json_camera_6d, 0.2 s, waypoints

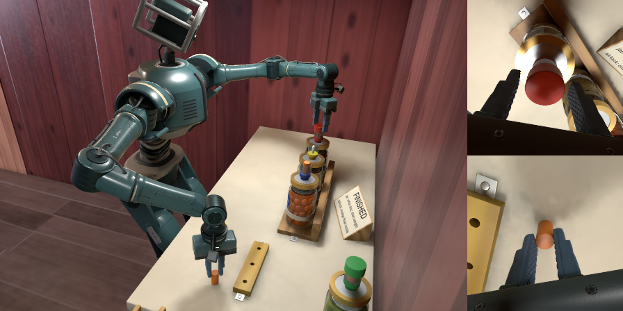R -52 320 991, -1 88 47, -97 10 -21, 21. L 334 -115 1382, -1 89 46, 34 44 -83, 57. Base. Camera 791, 2 -88 -47
{"right": {"position": [-0.052, 0.320, 0.991], "rotation": [0.235, 0.457, -0.858, -0.972, 0.101, -0.213], "gripper": 0.021}, "left": {"position": [0.334, -0.115, 1.382], "rotation": [0.940, -0.149, 0.307, 0.341, 0.440, -0.831], "gripper": 0.057}, "base": [0.000, 0.000, 0.000]}

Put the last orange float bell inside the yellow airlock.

{"right": {"position": [-0.052, 0.321, 0.992], "rotation": [0.236, 0.457, -0.857, -0.972, 0.101, -0.213], "gripper": 0.016}, "left": {"position": [0.334, -0.114, 1.382], "rotation": [0.939, -0.148, 0.311, 0.344, 0.449, -0.825], "gripper": 0.061}, "base": [0.000, 0.000, 0.000]}
